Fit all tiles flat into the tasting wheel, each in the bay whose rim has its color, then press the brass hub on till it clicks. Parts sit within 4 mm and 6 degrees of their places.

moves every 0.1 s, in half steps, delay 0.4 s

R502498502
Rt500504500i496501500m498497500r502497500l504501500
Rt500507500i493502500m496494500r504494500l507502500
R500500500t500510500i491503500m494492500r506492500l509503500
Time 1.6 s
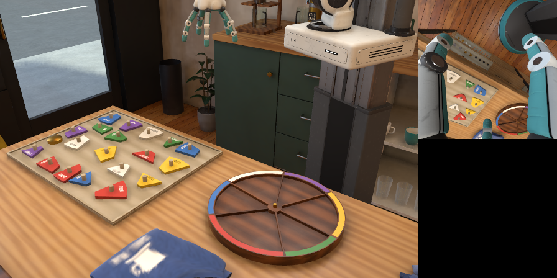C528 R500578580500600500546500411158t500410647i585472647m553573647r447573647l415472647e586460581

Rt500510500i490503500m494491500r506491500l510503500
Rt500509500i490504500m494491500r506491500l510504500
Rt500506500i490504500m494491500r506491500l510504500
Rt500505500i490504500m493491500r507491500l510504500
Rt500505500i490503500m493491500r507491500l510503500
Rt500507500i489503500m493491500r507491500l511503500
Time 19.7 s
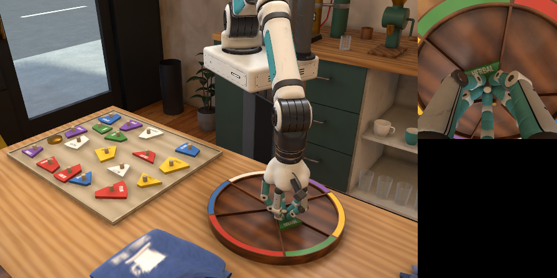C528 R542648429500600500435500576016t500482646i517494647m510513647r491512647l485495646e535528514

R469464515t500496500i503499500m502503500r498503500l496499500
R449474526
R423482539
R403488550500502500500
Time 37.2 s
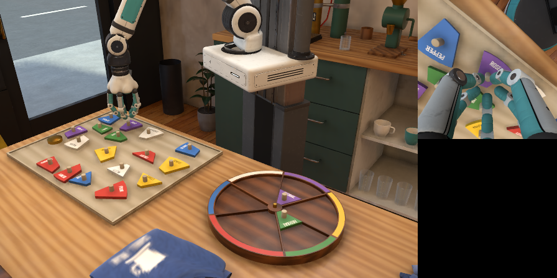C528 R423642564500600500554500416025t500480647i520494646m512516646r488516646l481494646e478495580

R502528502
R500524502
R502518502
R502510502
R502504500t500502500i499500500m499499500r501499500l501501500
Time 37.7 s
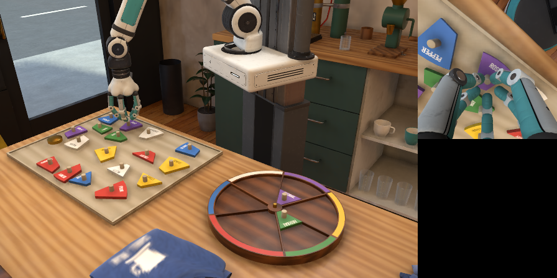C528 R423645565500600500554500416025t500480647i520494646m512516646r488516646l481494646e476497579

Rt500505500i496501500m498496500r503497500l504502500
R502500502
Rt500505500i496502500m497496500r503497500l505501500
Rt500505500i496502500m497496500r503496500l505501500
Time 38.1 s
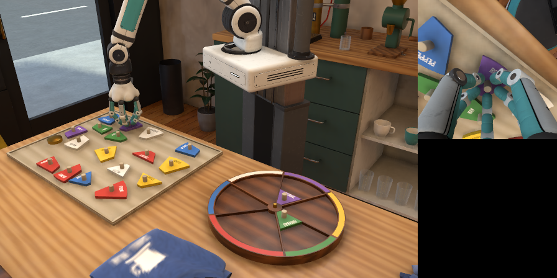C528 R423650565500600500554500416025t500480647i520494646m512516646r488516646l481494646e473499578

Rt500505500i496502500m497496500l505501500
Rt500505500i496501500m497496500r503496500l505502500
Rt500500499i495501500m500499500r503496500l505502500
Rt500500499i495501500m500500499r500500499l501500499
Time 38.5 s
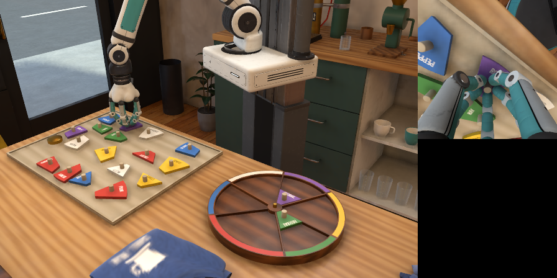C528 R423650565500600500554500416016t500484647i516494646m510513647r490514646l484495647e473499578

Rt500505498i496501498m496495497r502496497l505502497
Rt500510495i490503493m492489493r506491493l512504492
Rt500514493i484505488m488484489r511485489l518506488
R500496500t500514492i483506488m488483488r512483488l520506487
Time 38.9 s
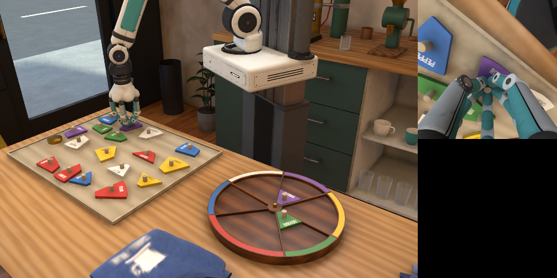C528 R423650565500600500554500416010t500488648i513496647m508511648r492511648l488496648e473499578

R500484500
R502472500
R506462499
R511456494
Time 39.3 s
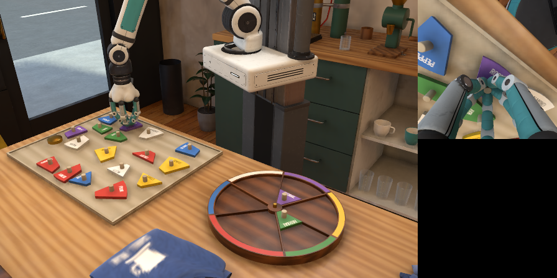C528 R423650565500600500554500416008t500489647i511496646m507510647r493511646l489497647e473499578

R527460482500502500500
R543468468
R565478449500502500500
R583488436500504500500
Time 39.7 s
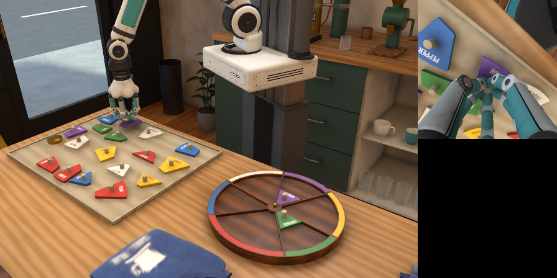C528 R424645564500600500554500416007t500489647i511496646m507510647r493510646l489496647e477497579

R594494430500506500500
R597498426500506500500
R597500424498504498500
R597500424498504498500
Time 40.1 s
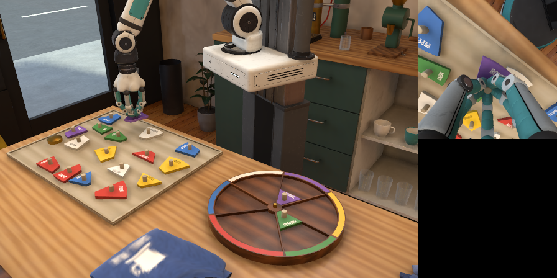C528 R433638557500600500553500415007t500489647i511496646m507510647r493510646l489496647e486491577

R597498426498506500500
R599498426498506500500
R599498424498504498500m487485487r511485488l518506488
R597500424498504498500
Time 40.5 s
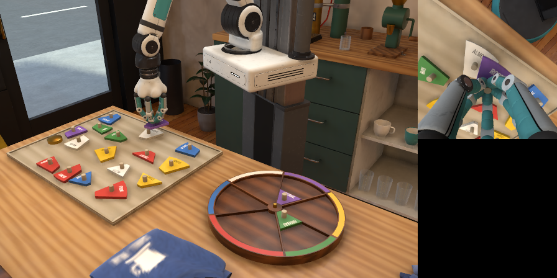C528 R453638541500600501549501413007t500489647i511496646m507510647r493510646l489496647e496488571

R597500426498506498500
R597498426498506498500
R599498424498506498500
R597498424
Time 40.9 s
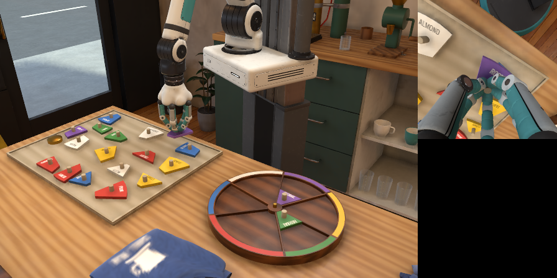C528 R474638524499600501546501411007t500489647i511496646m507510647r493510646l489496647e506487564

R597498424498504498500
R597500424498506498500
R597500424498506498500
R597498424498504498500
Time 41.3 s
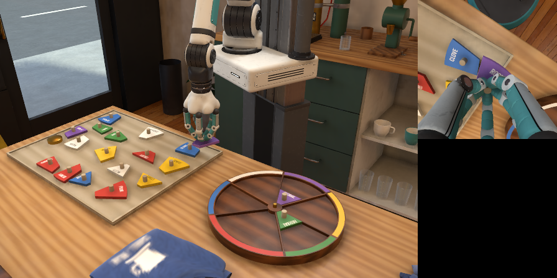C528 R495638507499600501542501409007t500489647i511496646m507510647r493510646l489496647e514488556

R597498422498504500500
R597500422498506500500
R597500424498506498500i484507489m488485488l518507488
R597500426498506498500
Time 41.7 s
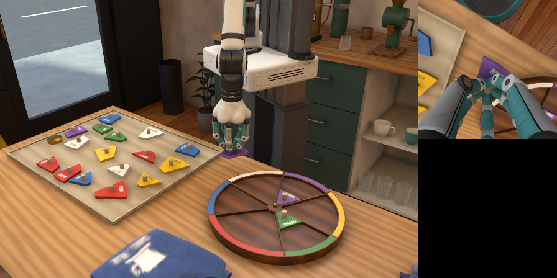C528 R516638490499600501539501408007t500489647i511496646m507510647r493510646l489496647e523491548

R592502427
R588506431500504498500
R571512444500504498500
R553516460
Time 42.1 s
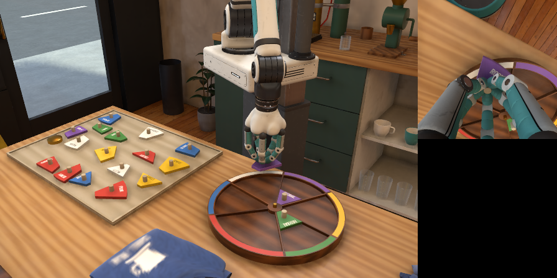C528 R538638473499600500535501406007t500489647i511496646m507510647r493510646l489496647e532497539

R530518478498502500500
R514518490
R505516497
R500512500498500498500
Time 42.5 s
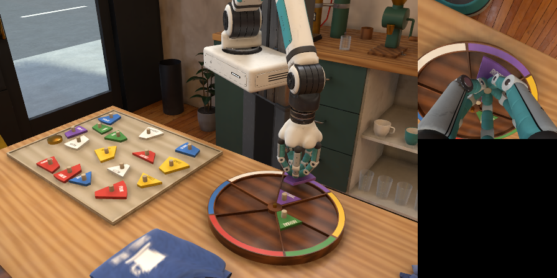C528 R556640458499600501532501405007t500489647i511497646m507510647r493510646l489497647e541506530

hold
hold
hold
hold
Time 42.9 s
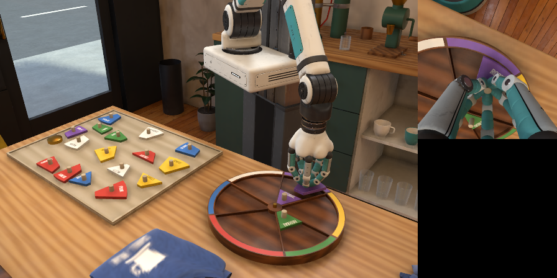C528 R561644455499600501531501405007t500489647i511497646m507510647r493510646l489497647e544511527

hold
R497498504
hold
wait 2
R498500502505498495500
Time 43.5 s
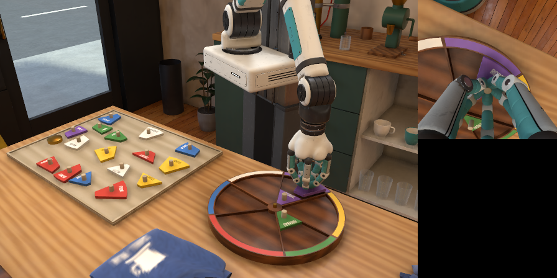C528 R561645455500600500531500405007t500489647i511497646m507510647r493510646l489497647e544511527

R496502501508496487500
R494506499510498485500
R492506497510500485500
R494504499
R494502497
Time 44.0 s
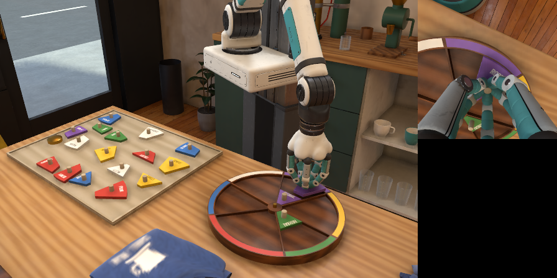C528 R561645455502600501532501405007t500489647i511497646m507510647r493510646l489497647e543511526

R500502500495500505500
R503504505490500513500
R507504507490500515500
R507504505492500513500
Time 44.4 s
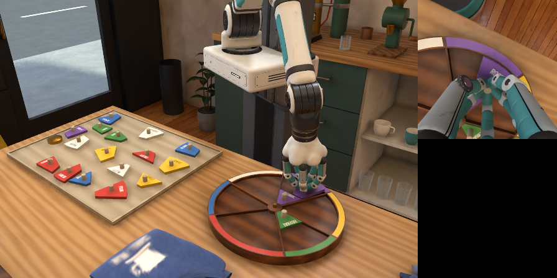C528 R559646454511599508533504406007t500489647i511497646m507510647r493510646l489497647e540514523

R504502503495500507500
R502502502495500503500
hold
R500500502
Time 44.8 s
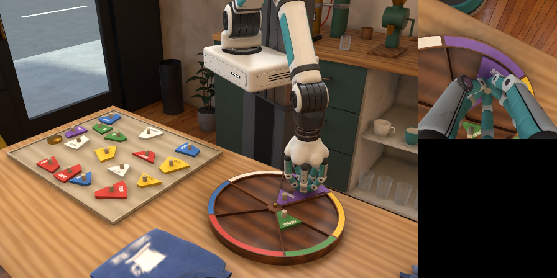C528 R560647454504600503532501405007t500489646i511497646m507510647r493510646l489497647e542513524

hold
hold
Rt500506497i492504495m493492495r506492495l509504495
Rt500501500i499500500m500499500r500499500l501500500
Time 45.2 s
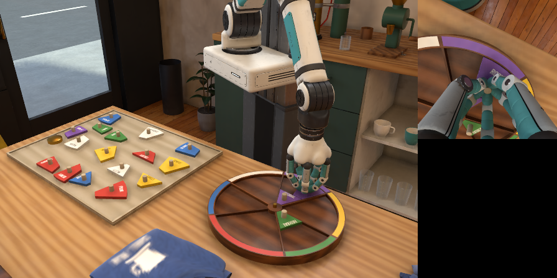C528 R560648454500600499533499405007t500489646i511497646m507510647r493510646l489497646e544513525

Rt500499500i501500500m500501500r500501500l499500500
Rm500501500r500501500
Rt500499499i501500499m500501499r500501499l499500499
Rr499501499
Rt500497499i503499499m502502499r498502499l497499499
Rt500497500i503499500m502503500r498502500
Ri502499500m502502500
Rm501501500r500500501
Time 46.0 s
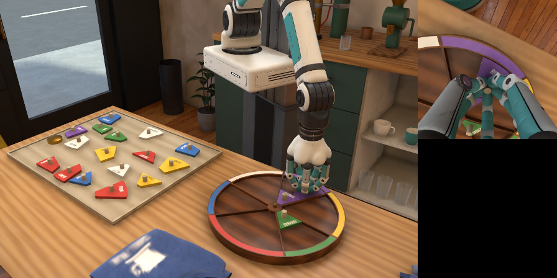C528 R560648454500600500533500405012t500487647i513496646m508512647r492512647l487496647e544513525

R500492502i500500501
R500482502
R497472504
R493464503
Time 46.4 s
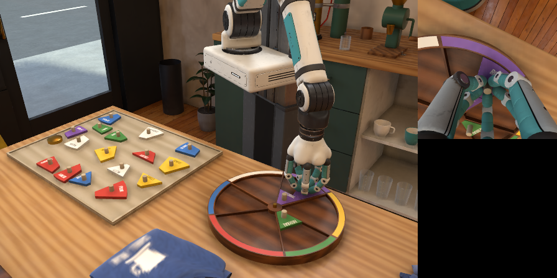C528 R560648454500600500533500405017t500484646i515495646m510514647r490514646l485495646e544513525

R477464505t500496500i503499500m502502500r498503500l497499501
R454468507i504499500m502503500l496499501
R427476513t500496500
R402484517502498500500l498499500
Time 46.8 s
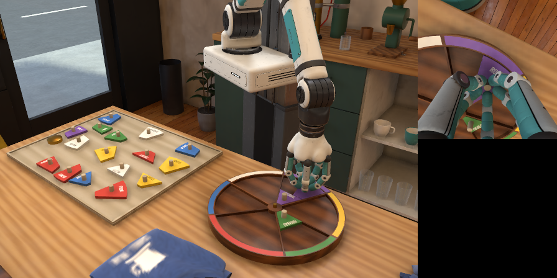C528 R560645454500600500533500405017t500484647i515495647m510514646r490513647l484495646e543511526

R386492519
R376496519500498500500
R373498521
R373498521500498502500
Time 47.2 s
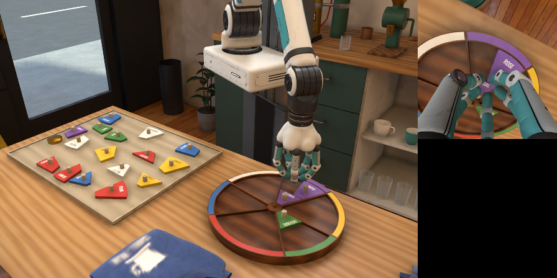C528 R551638456500600500533499405023t500480647i518494647m512516646r489516647l481494647e538506530

R373500521
R373498521500498502500
R375498521
R375498521500498502500
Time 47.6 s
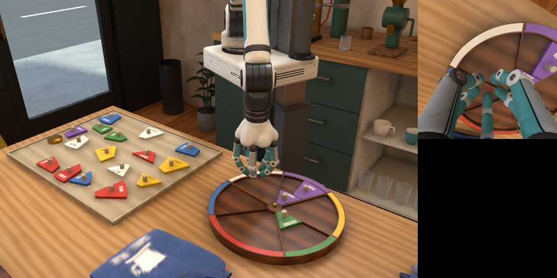C528 R525638460501600500534500406025t500480647i519494647m512517646r488516647l481494647e526503532

R375498521
R375498521500498502500
R375498521
R373498521500498500500
